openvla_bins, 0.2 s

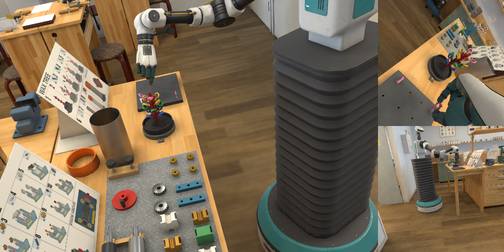R -155 -186 1429, -9 78 62, 19 62 -76, 6, tips 15 32 125, 16 62 125, 7 44 69, -10 41 61, -22 40 56. Base. Camera 1657, -16 -78 -60

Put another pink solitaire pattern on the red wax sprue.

140 128 90 133 107 145 0 128 128 128 128 128 128 128 128 128 128 128 128 128 128 128 128 128 128
